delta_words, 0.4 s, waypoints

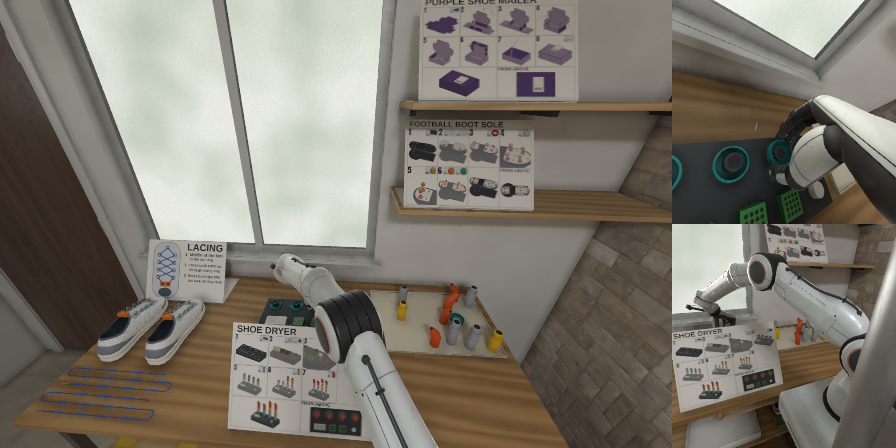R -78 757 759, 2 100 0, 65 -1 76, 48, tips 21 30 177, 34 97 178, 9 100 178, -15 61 79, -31 59 72. Base. Camera 853, 0 46 89, 100 0 0

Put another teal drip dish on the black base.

R down 10 tipaway 0 close 14t501515497i499493499m499492498r500501500l501500500 B500500500
